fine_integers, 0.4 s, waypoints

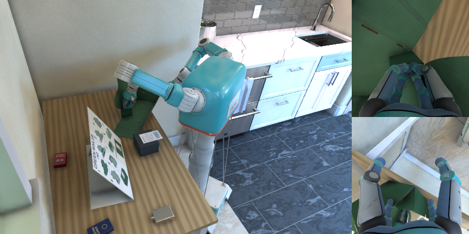R 395 -131 837, 47 45 -76, -63 78 7, 126, tips 0 -70 123, 69 0 123, 0 70 123, -70 0 123. L 488 190 885, 25 19 -95, -9 98 18, 3, tips 0 8 125, 2 0 121, 0 -8 124, -5 0 126. Base. Camera -376 1232 1870, 35 -71 -62, -87 -49 7
39485,-13103,83671,-7933,23424,3801,12598,0,-6978,12318,6948,0,12344,0,6959,12347,-6951,0,12347,48759,19016,88459,-926,28686,2746,253,0,787,12458,246,0,12053,0,-806,12436,-544,0,12564,0,0,0

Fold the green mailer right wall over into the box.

39219,-10156,86357,-8126,25250,2658,12557,0,-6969,12322,6940,0,12351,0,6951,12354,-7284,0,12190,48684,19419,87295,-839,28780,2856,0,0,-87,11959,-304,0,11884,0,399,11860,750,0,11883,-5,-5,4
